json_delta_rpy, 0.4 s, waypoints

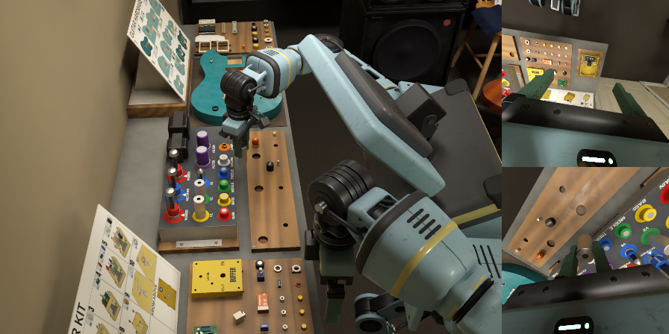R 501 -311 129, 0 0 -100, 44 90 0, 27. L 315 295 361, 0 0 -100, 0 100 0, 110. Base. Camera 404 811 1081, 5 -74 -67, -100 -5 -2

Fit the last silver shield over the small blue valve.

{"right": {"position": {"x": 99.7, "y": 57.9, "z": 44.0}, "rotation": {"roll": -0.1, "pitch": -0.2, "yaw": 0.0}, "grip": 0.16}, "left": {"position": {"x": 0.0, "y": 0.3, "z": -0.6}}, "base": {"forward": -0.1, "left": -0.1, "turn_left": 0.0}}
